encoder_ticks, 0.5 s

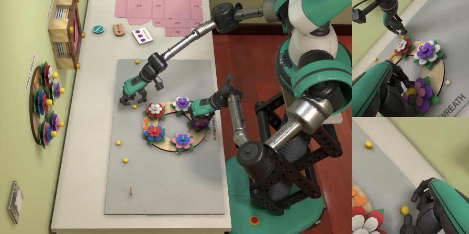R joints 65 22 -78 61 47 -45 34, 638 -85 30, 0 1 -100, 97 26 0, 16, tips 18 25 106, 17 69 107, 6 44 74, -10 40 66, -22 39 59. L joints 63 38 -94 123 21 -75 80, 374 15 59, 0 0 -100, -97 25 0, 6, tips 18 -31 106, 18 -61 108, 7 -44 69, -10 -40 62, -21 -39 56. Torso joints 328. Base. Camera 521 1194 1491, -3 -64 -77, -100 1 2
2785,2304,1157,2747,2586,1535,2433,16,18,25,106,17,69,107,6,44,74,-10,40,66,-22,39,59,2759,2483,974,3446,2286,1193,2953,6,18,-31,106,18,-61,108,7,-44,69,-10,-40,62,-21,-39,56,328,0,0,2048

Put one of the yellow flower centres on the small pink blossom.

2785,2304,1157,2747,2586,1535,2433,15,17,26,106,17,69,107,6,44,73,-10,40,66,-21,39,59,2761,2484,976,3446,2289,1194,2951,8,18,-29,106,17,-63,109,7,-44,69,-10,-41,61,-21,-39,56,328,0,0,2048
